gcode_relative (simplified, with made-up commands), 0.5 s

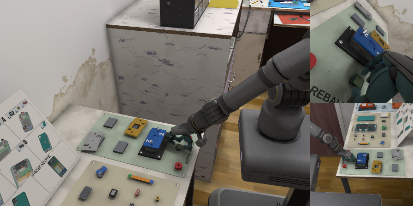R 383 117 6, 0 0 -100, 95 -32 0, 17, tips 14 18 90, 14 60 91, 5 37 62. Base. Camera 309 728 660, 19 -78 -60, -98 -21 -4

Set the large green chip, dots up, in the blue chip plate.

G91 G1 X0.0 Y0.0 Z0.0 A0.0 B0.0 C0.0 S7.8
M100 (thumb) 0.6 4.4 0.9
M100 (index) 0.4 -6.1 0.5
M100 (middle) 0.0 0.6 -0.3
